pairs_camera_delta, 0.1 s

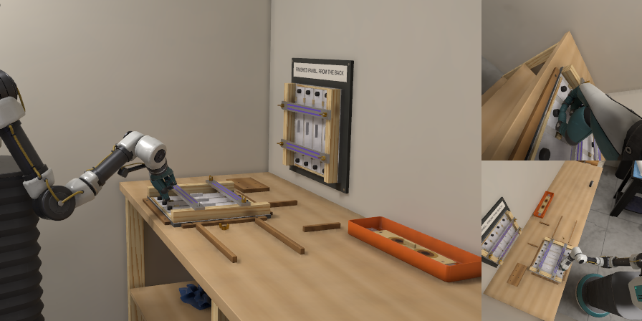R -233 131 1989, 36 89 29, -27 -19 94, 0, tips 17 41 104, 20 51 106, 6 43 64, -10 41 57, -21 40 52. Base. Camera 509, 1 -98 -18

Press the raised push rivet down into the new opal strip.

position x=+0 y=+2 z=-2 rotation rx=-1.0 ry=-0.1 rz=+0.6 thumb thumb_x=+1 thumb_y=+1 thumb_z=-2 index index_x=+0 index_y=+1 index_z=-2 middle middle_x=+0 middle_y=+0 middle_z=+5 ring ring_x=+0 ring_y=-1 ring_z=+3 little little_x=+0 little_y=-1 little_z=+4
